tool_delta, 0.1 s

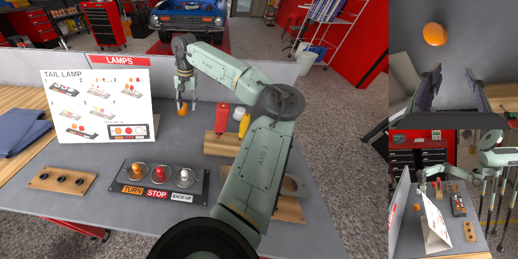R -33 403 559, 0 100 0, 98 0 -21, 52. Base. Head 8 45. Camera 510, 0 71 71, 100 0 0

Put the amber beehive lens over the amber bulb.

R537479479500500509524 B500500500 E500500
